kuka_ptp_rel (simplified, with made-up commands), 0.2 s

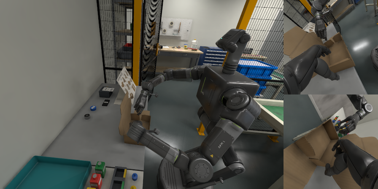R joints 64 42 -78 97 83 -41 -56, 504 -82 903, 44 7 -90, -8 100 4, 33, tips 15 13 113, 16 78 110, 7 43 72, -10 41 62, -21 39 56. L joints 37 29 -24 86 83 -85 -60, 476 146 914, 1 -22 -98, -8 97 -22, 89, tips 15 5 125, 21 -98 125, 4 -99 126, -12 -99 121, -28 -98 105. Torso joints 341. Base. Camera 450 716 1523, 3 -87 -49, -100 -6 5

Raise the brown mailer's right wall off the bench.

R: PTP_REL {A1 0.10, A2 1.58, A3 -1.01, A4 2.73, A5 -5.83, A6 2.70, A7 12.66}
R: GRIP(56.4)
R: SET_thumb({thumb_x 3.1, thumb_y -12.8, thumb_z 4.7})
R: SET_index({index_x -0.4, index_y 10.7, index_z 9.4})
R: SET_ring({ring_x 0.1, ring_y 0.3, ring_z 1.2})
L: PTP_REL {A1 2.66, A2 -3.21, A3 -5.32, A4 3.35, A5 -8.93, A6 0.95, A7 11.07}
L: GRIP(88.5)
L: SET_middle({middle_x 0.0, middle_y 1.2, middle_z -0.3})
